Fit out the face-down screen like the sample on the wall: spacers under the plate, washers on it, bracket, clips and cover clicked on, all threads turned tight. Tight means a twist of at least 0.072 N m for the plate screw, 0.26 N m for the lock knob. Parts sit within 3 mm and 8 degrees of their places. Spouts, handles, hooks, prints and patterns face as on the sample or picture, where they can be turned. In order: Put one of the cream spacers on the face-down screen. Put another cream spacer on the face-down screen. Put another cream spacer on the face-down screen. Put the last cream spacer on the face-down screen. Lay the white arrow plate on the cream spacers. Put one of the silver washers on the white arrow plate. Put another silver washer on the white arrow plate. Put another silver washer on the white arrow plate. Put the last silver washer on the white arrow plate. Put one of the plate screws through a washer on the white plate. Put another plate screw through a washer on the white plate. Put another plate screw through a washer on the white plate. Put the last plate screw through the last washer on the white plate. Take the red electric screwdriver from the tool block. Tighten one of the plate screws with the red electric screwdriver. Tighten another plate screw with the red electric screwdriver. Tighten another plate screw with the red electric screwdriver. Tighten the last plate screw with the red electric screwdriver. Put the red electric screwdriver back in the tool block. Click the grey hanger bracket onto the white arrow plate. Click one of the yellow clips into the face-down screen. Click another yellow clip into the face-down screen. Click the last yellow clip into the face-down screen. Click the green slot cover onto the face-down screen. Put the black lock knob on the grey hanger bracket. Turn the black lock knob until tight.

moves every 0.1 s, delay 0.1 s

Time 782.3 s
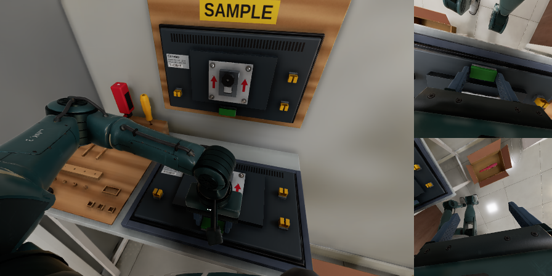C541 R599557255500600500591500458110e627535194 L501623303500600501403500525065e430561327 E524541

hold
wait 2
L499495500
L499489500
L497485501
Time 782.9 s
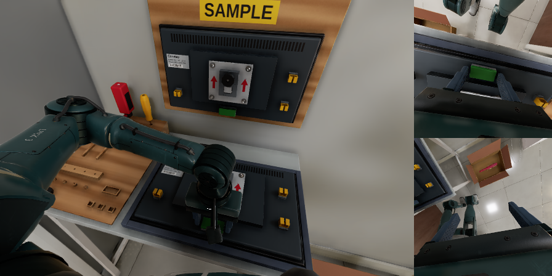C541 R599557255500600500591500458110e627535193 L500621303500600500403500525065e429560327 E524541

L490483503500499500481e490486500
L473481508500498501500
L455481512500497501500
L443484515500496500500
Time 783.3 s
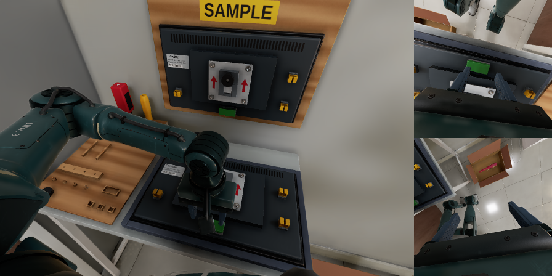C541 R599558255500600500591500458110e627535193 L495615305500600500403500524051e423556327 E524541

L438488517500495500500
L436493517500494500500
L436496517500495500500
L435498516500495501500
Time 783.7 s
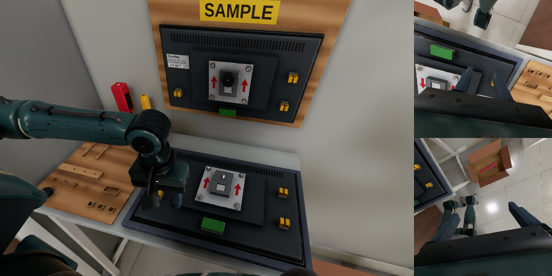C541 R599558255500600500591500458110e627535193 L470609311500600500401500517046e395549311 E524541

L435499516500495501500
L435500515500495501500
L434501515500495500500
L434502514500495500500e483490449
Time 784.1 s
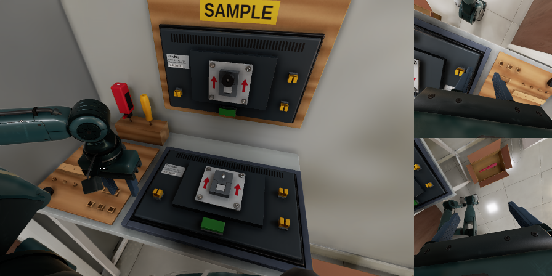C541 R599558255500600500591500458110e627535193 L442609318500600500400500510046e376541285 E524541

L434504513500494501500
L435505513501495501500
L435507512500495501500
L435509512500495500500
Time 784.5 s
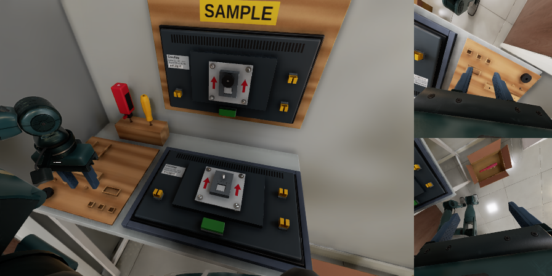C541 R599558255500600500591500458110e627535193 L414611324500600500400500502046e370538266 E524541

L437512512500495500500e499499488
L440515512500495501500e499504494
L446518511501496501500
L463519508501497500500
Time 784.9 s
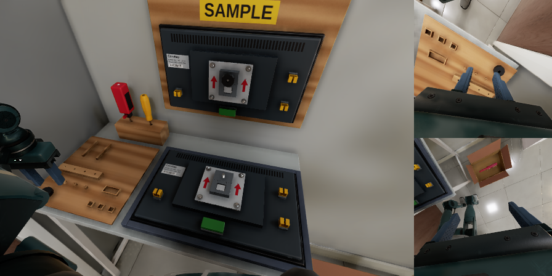C541 R599558255500600500591500458110e627535193 L384616329500600499400500493046e369537260 E524541

L480517504
L494510502
hold
hold
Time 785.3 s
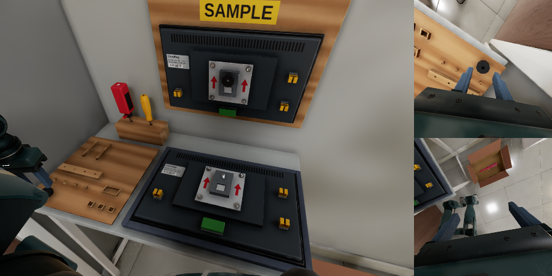C541 R599558255500600500591500458110e627535193 L376622331500600500400500492046e370537262 E524541

hold
L500500500
hold
hold
L500505500
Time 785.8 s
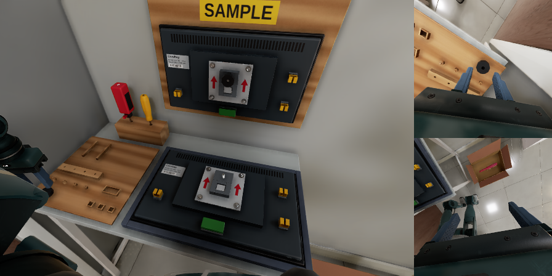C541 R599558255500600500591500458110e627535193 L376622331500600500400500492046e370537262 E524541

L500510499
L500515499
L500517499
L500516499
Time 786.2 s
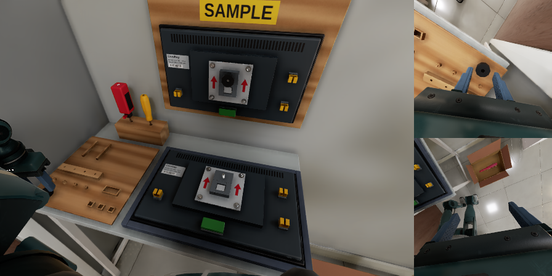C541 R599558255500600500591500458110e627535193 L376627331500600500400500492046e370537263 E524541

L500512500
L500507500
hold
hold
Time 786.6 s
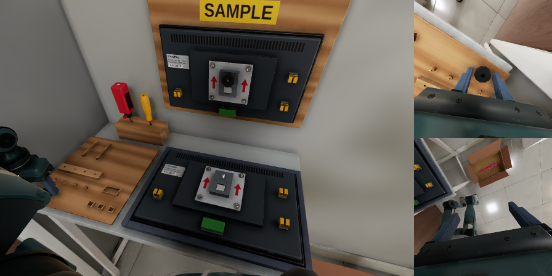C541 R599558255500600500591500458110e627535193 L376631330500600500400500492046e370538266 E524541

L500500500500499500484
hold
hold
hold
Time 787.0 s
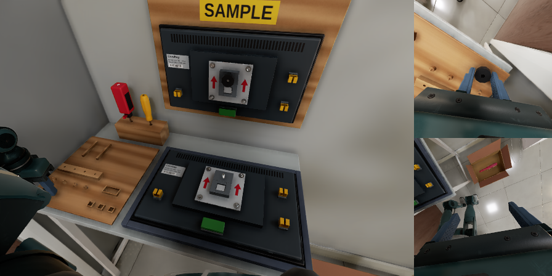C541 R599558255500600500591500458110e627535193 L376631330500600500400500491035e370538266 E524541

hold
L500500500500500500493
L500500500500500500504
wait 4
L500498500
L501495500
L504489501
L509484501500498500500
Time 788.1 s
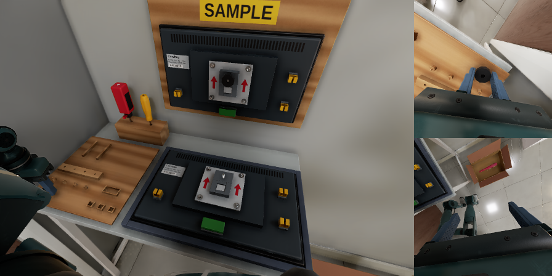C541 R599558255500600500591500458110e627535193 L376630330500600500400500491035e370538265 E524541

L524478501500494500500
L541474501500490500500
L553474501499488500500e500502503
L559478501499486500500e501506511
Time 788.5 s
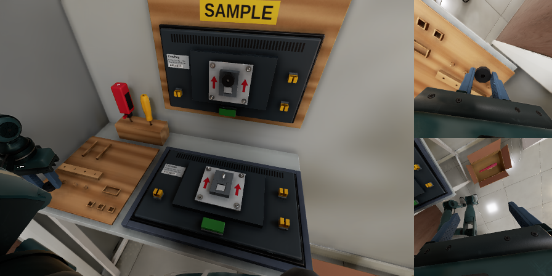C541 R599558255500600500591500458110e627535193 L389620331500600500402500480035e370537264 E524541

L560482502500485500500
L561484502500485500500
L562485501499485500500
L562487502500485500500
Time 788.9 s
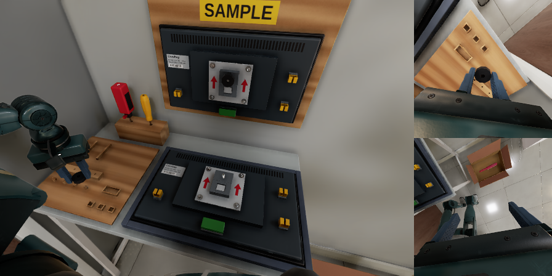C541 R599558255500600500591500458110e627535193 L411613332499600500407500463035e371539271 E524541

L562488502500485499500
L562489502500484499500
L562490502500484500500
L563491502500485500500
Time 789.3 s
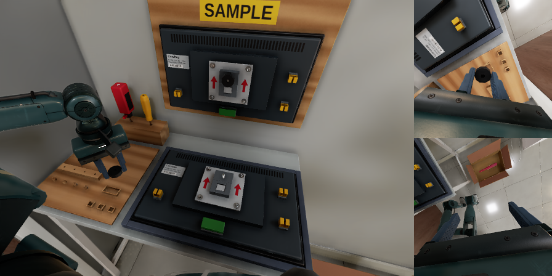C541 R599558255500600500591500458110e627535193 L438607332500600500418500443035e377542289 E524541

L563492502500485500500e537505550
L563493502500484499500
L563494502500484500500
L563497501500484500500
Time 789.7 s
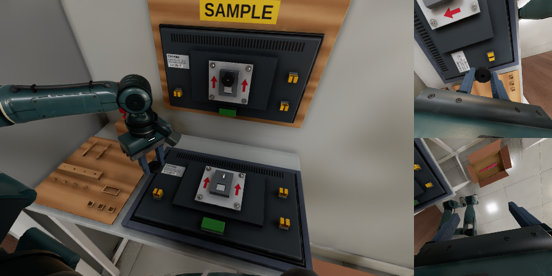C541 R599557255500600500591500458110e627535193 L465603333499600500433500426035e394545310 E524541

L563498502500484499500
L563500502500485499500
L560504501500486499500e556504522
L554509501500487500500e553504516
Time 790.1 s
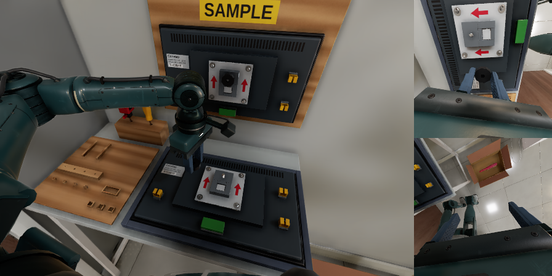C541 R599557255500600500591500458110e627535193 L495603334500600499453499412035e424548328 E524541

L536512502501491500500
L520513501501495499500
L507508500
hold
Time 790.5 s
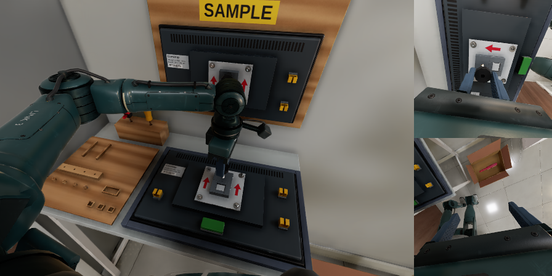C541 R599558255500600500591500458110e627535193 L508607334500600500464500407035e433550330 E524541

hold
hold
hold
L500505501
L500509502
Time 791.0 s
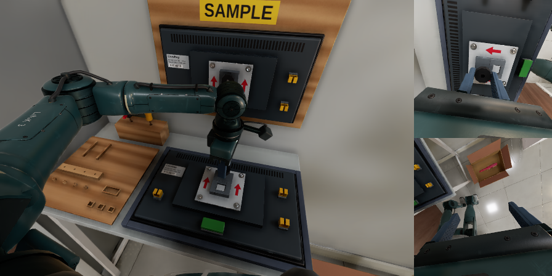C541 R599558255500600500591500458110e627535193 L509608334500600500464500407035e434551330 E524541

L500510501
L499509500
L499507500
L500506500
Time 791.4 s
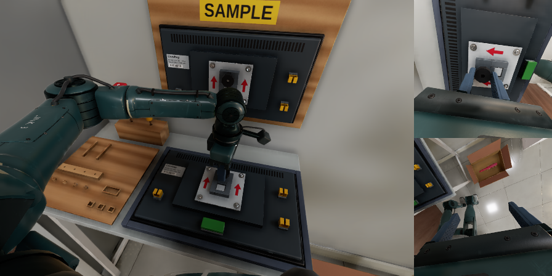C541 R599558255500600500591500458110e627535193 L509612335500600500464500407035e434552330 E524541

hold
L500503501
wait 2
L500503501500524500500
L500503501500548500500e501495501
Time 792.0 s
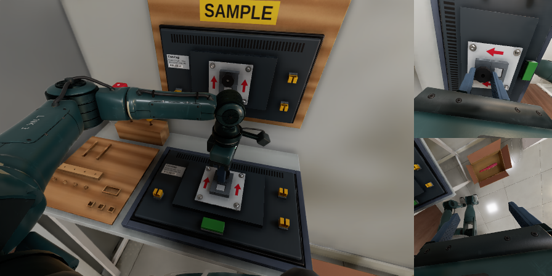C541 R599558255500600500591500458110e627535194 L509613335500600500464500407035e434553330 E524541

L500503501500559500500
L500503501500560500500
L500503501500561499500
L500502501500560499500e499497500
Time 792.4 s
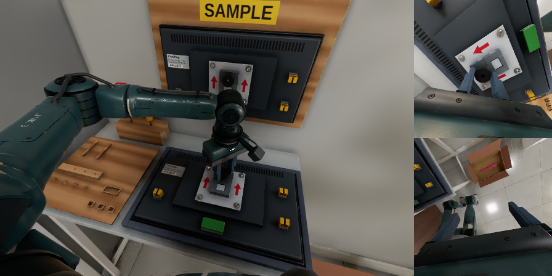C541 R599558255500600500591500458110e627535194 L509613335500600500409500458035e434551330 E524541

L500502501500561499500
L501502501500561499500
L501502501500560499500e502495501
L501502501500560499500
